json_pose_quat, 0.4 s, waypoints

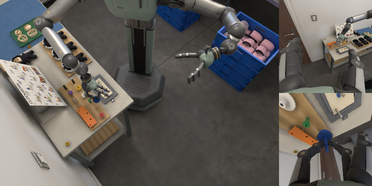R 549 -152 922, 31 26 -91, -44 89 10, 6, tips 0 -12 145, 23 89 140, 0 12 147, -23 89 140. L 438 345 1270, 52 -82 -25, -86 -51 -10, 126, tips 0 76 145, 23 -74 147, 0 -74 147, -23 -74 147. Base. Camera 1028 262 2175, -41 -10 -91, -21 98 -1
{"right": {"position": [0.549, -0.152, 0.922], "rotation": [0.184, -0.212, 0.955, 0.095], "gripper": 0.006, "thumb": [0.000, -0.012, 0.145], "index": [0.023, 0.089, 0.140], "middle": [0.000, 0.012, 0.147], "ring": [-0.023, 0.089, 0.140]}, "left": {"position": [0.438, 0.345, 1.270], "rotation": [0.268, 0.671, -0.417, 0.551], "gripper": 0.126, "thumb": [0.000, 0.076, 0.145], "index": [0.023, -0.074, 0.147], "middle": [0.000, -0.074, 0.147], "ring": [-0.023, -0.074, 0.147]}, "base": [0.000, 0.000, 0.000]}

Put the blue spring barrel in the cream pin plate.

{"right": {"position": [0.464, -0.139, 0.929], "rotation": [0.182, -0.227, 0.951, 0.100], "gripper": 0.000, "thumb": [0.000, -0.002, 0.141], "index": [0.023, 0.084, 0.143], "middle": [0.000, -0.001, 0.141], "ring": [-0.023, 0.084, 0.143]}, "left": {"position": [0.437, 0.344, 1.271], "rotation": [0.267, 0.671, -0.418, 0.551]}}
